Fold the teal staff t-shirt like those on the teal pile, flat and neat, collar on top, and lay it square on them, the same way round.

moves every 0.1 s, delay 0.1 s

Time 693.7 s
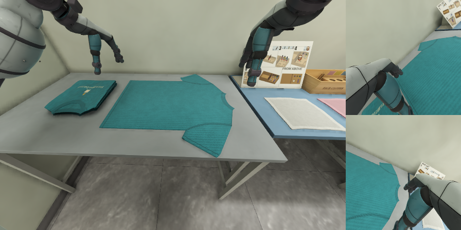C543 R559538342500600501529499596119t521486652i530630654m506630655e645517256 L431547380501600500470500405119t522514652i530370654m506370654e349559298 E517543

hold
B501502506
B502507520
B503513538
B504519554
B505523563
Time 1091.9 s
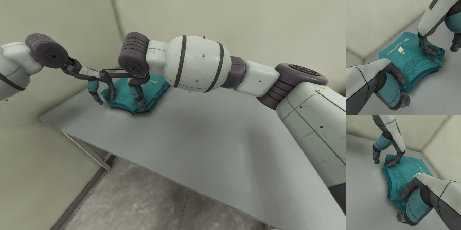C546 R461588353506599488462514592040t521527653i530588654m506588655e583549324 L417590366493599488454486412036t521471653i530415654m505414654e336543261 E502546

R500498501t500498500i500503500m500504500 L499498500t500502500i500495501m500497501
R500495501t500494500i500506500m500508500 L499496500t500505500i500491501m501493501
R500493500t500491500i500509500m500512500 L500493500t500509500i500486500m501488500
R500492500t500490500i500510500m500515500 L500492501t500510500i500484499m500487499
R500491500t500491500i500509500m500515499 L500491501t500511500i500485499m500490500
R500490500m500505500 L500491500t500508500i500494500m500494500
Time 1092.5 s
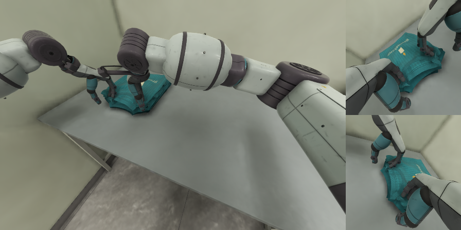C546 R461585353506599487462514592063t521517653i530599654m506603654e582547324 L416588366493599488454486412061t521481653i530398654m506400654e336542261 E502546

R499489500m500498500 L500489500i500501500
R499488500 L500488500
R500487500 L500486500
R501486500500499501500m500499500 L500485500500500499500i500501500
R504484499501497501500 L498483500501499499500
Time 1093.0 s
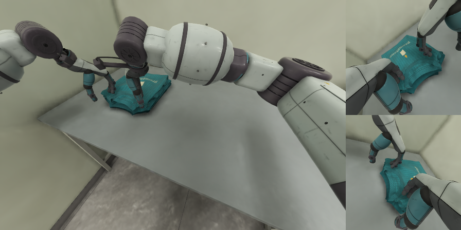C546 R461579353506599487462514592070t521513653i530603654m506604654e582544324 L416581366493599488454486412070t521487653i530396654m506396655e336541262 E502546

R508484498502495501500e513491497 L495482501502499499500
R513483497502494502500 L493480501503498499500
R517482496502494502500 L491479501503498499500
R520482495502495501500 L490479501502499499500
R520483495503495501500 L490480501502499499500
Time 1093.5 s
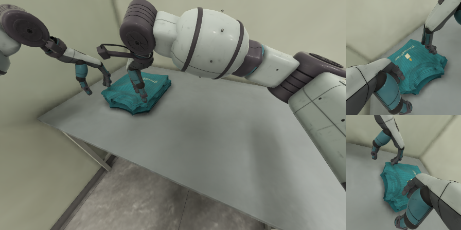C546 R467571352504600491454510588070t521513653i530603654m506604654e591541321 L413572366496600492456490411070t521487653i530396654m506396655e335539259 E502546

R520485496502494501500 L491482501502498499500
R519486496502494501500 L492484501502498499500
R518486496501494502500 L493486501502498499500
R517488496501495502500e521496491 L494488501502498499500e499494494
R517489496501495501500 L495489501502499499500
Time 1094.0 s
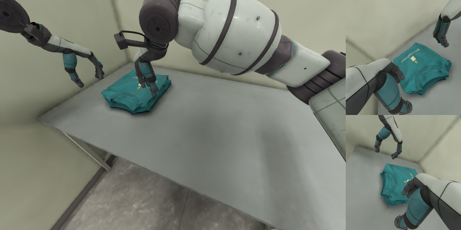C546 R476564350503600496446505584070t521513653i530603654m506604654e600540318 L409563367498600495458494409070t521487653i530396654m506396655e334538257 E502546

R517489496502496501500 L495489500502499499500
R516491496501496501500 L495491500502498499500
R516492496501496501500 L495492501502498499500
R516492497501496501500 L496493501
R514493497501497501500 L496494501501499500500
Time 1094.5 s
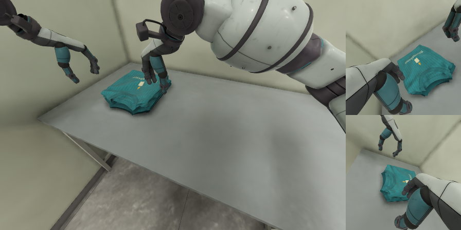C546 R484558348501600499439501579070t521513653i530603654m506604654e610539313 L407558368500600498461498408070t521487653i530396654m506396655e333536254 E502546

R509496498 L498496501501499500500
R503498499500499500500
hold
hold
L504502509
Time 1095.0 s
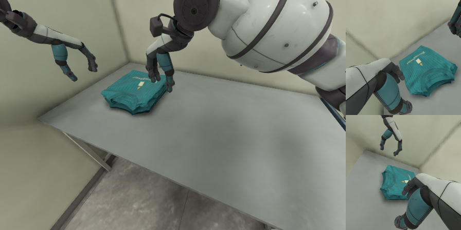C546 R488556347500600500437500577070t521513653i530603654m506604654e614539311 L406557368500600499462499408070t521487653i530396654m506396655e333536254 E502546

L509504519
R500501501 L512506526
L512506528
L512507529501500500500
L513507529e512501524
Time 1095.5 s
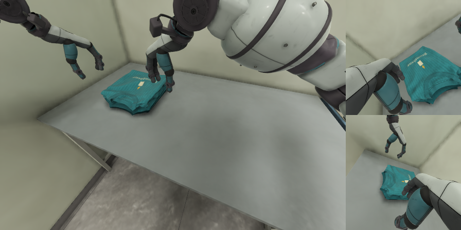C546 R488557347500600500437500577070t521513653i530603654m506604654e613539311 L411559379500600499461499408070t521487653i530396654m506396655e338537266 E502546

L514509531e514500526
L515509533
L515512534
L515512534
L515513533
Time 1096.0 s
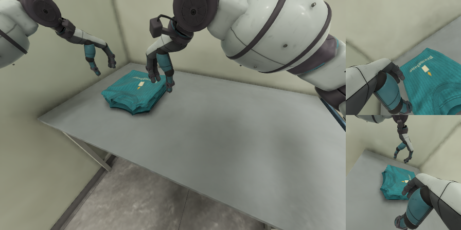C546 R488557347500600500437500577070t521513653i530603654m506604654e613539311 L418564395500600499461499408070t521487653i530396654m506396655e347539281 E502546

L515513532
L514513531e518502523
L513514530
L512514527
L512514525
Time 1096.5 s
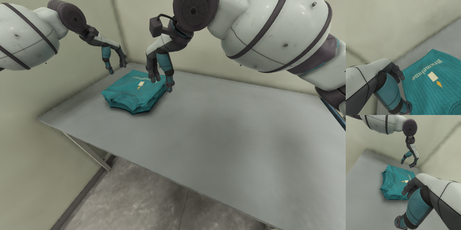C546 R488557347500600500437500577070t521513653i530603654m506604654e613539311 L426571411500600499461499408070t521487653i530396654m506396655e357541293 E502546

L510513522
L509513520
L508512517
L508512515
L507511514
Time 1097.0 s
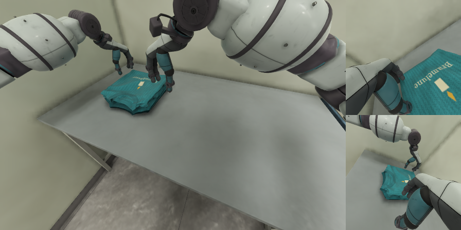C546 R488557347500600500437500577070t521513653i530603654m506604654e614539311 L431577422500600499461500408070t521487653i530396654m506396655e365543301 E502546

L506510512e509501508
L503506508
hold
hold
hold
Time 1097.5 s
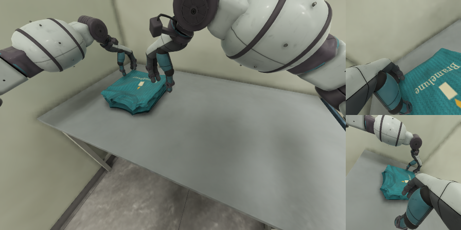C546 R488557347500600500437500577070t521513653i530603654m506604654e613539311 L433581426500600500461500408070t521487653i530396654m506396655e367544303 E502546

hold
L500502500
L500505500
L500506501
L500506501
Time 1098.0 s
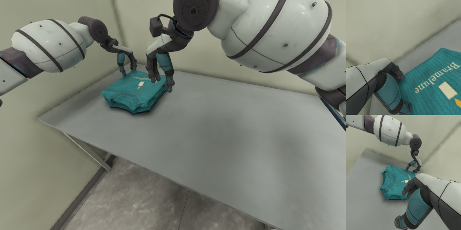C546 R488557347500600500437500577070t521513653i530603654m506604654e614539311 L432582426500600500461500408070t521487653i530396654m506396655e367545303 E502546

L501506501
L501506501
L501506501
L500506501
L500506501
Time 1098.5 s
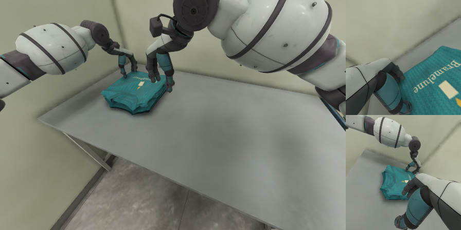C546 R488557347500600500437500577070t521513653i530603654m506604654e614539311 L433585426500600500461500408070t521487653i530396654m506396655e367546303 E502546

L500506501
L500506500
L500506500
L500506501
L501506501
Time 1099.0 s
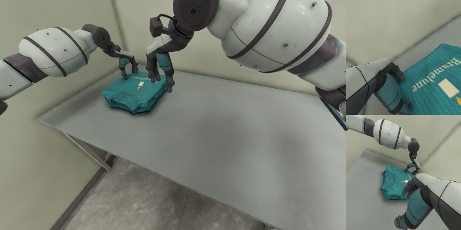C546 R488557347500600500437500577070t521513653i530603654m506604654e614539311 L433588427500600500461500408070t521487653i530396654m506396655e368548303 E502546

L501506501
L500506501
hold
R500500500 Lt501500500
hold
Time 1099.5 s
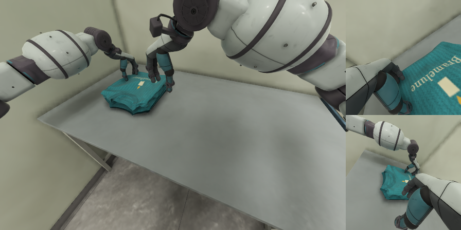C546 R488557347500600500437500577070t521513653i530603654m506604654e614539311 L433590427500600500461500408070t521487653i530397654m506397654e368548303 E502546

Lm499500500
hold
L500499500
L500497500
L500494500
L500493500
L500491500e499494499
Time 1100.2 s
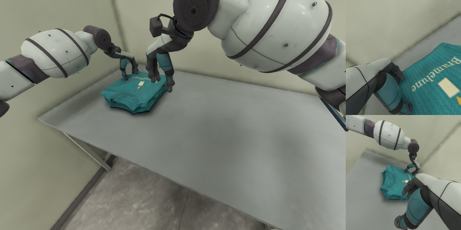C546 R488557347500600500437500577070t521513653i530603654m506604654e614539311 L433588427500600500461500408070t522487653i530397654m505397654e368548303 E502546

L500491500m501500500e499494499
L500490500e499493499
L500490499
L500488499
L500487499
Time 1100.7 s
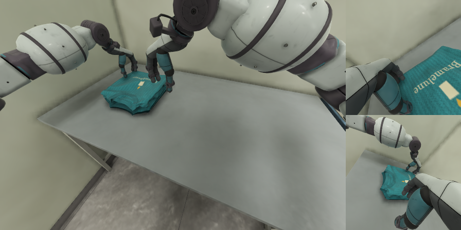C546 R488557347500600500437500577070t521513653i530603654m506604654e614539311 L433583427500600500461500408070t522487653i530397654m506397654e368545303 E502546

L500485500
L500485499
L497483494
L494482487500500501500
L490479478
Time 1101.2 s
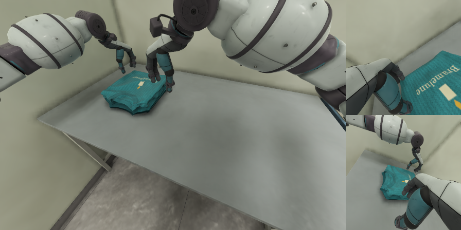C546 R488557347500600500437500577070t521513653i530603654m506604654e614539310 L432575424500600500461500408070t522487653i530397654m506397654e366542302 E502546

L486478471
L483477464e473491473
L482477461e472490470
L482480459e473493469
L482482460e474494468
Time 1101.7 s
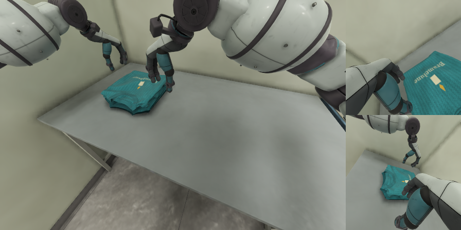C546 R488557347500600500437500577070t521513653i530603654m506604654e614539311 L424564407499600501461501408070t522487653i530397654m506397654e353538289 E502546

L483485462
L484487465
L485489466
L485490467
L486491467
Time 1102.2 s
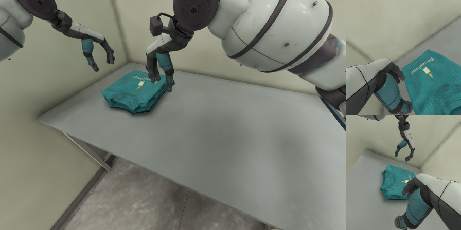C546 R488556347500600500437500577070t521513653i530603654m506604654e614539311 L415557388499600501462501408070t522487653i530397654m506397654e342536274 E502546

L487492468
L487493469e485496471
L487494471e486495471
L487495472
L488495473
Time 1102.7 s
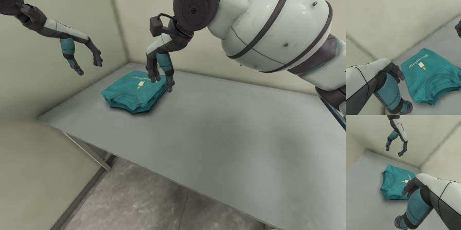C546 R488557347500600500437500577070t521513653i530603654m506604654e614539311 L408553373499600501461501408070t522487653i530397654m506397654e335535259 E502546

L488496473
L490497475
L493498484
hold
hold
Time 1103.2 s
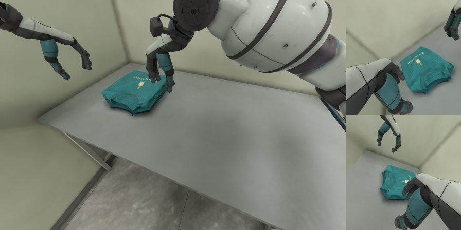C546 R488557347500600500437500577070t521513653i530603654m506604654e614539311 L404552363499600501461500408070t522487653i530397654m506397654e332535250 E502546

hold
hold
hold
hold
hold
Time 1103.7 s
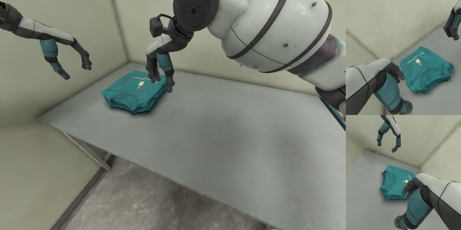C546 R488557347500600500437500577070t521513653i530603654m506604654e614539311 L404552363499600500461500408070t522487653i530397654m506397654e332535250 E502546

hold
hold
hold
hold
hold
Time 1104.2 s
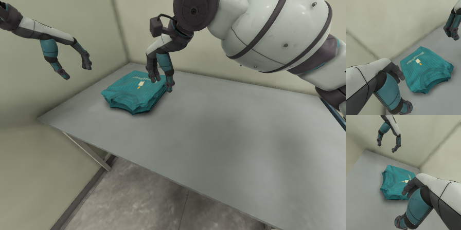C546 R488557347500600500437500577070t521513653i530603654m506604654e614539311 L404552363499600500461500408070t522487653i530397654m506397654e332535250 E502546

hold
hold
hold
hold
hold
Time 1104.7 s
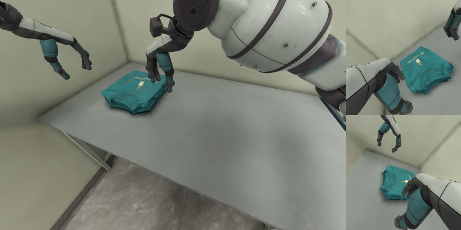C546 R488557347500600500437500577070t521513653i530603654m506604654e614539311 L404552363499600500461500408070t522487653i530397654m506397654e332535250 E502546

done
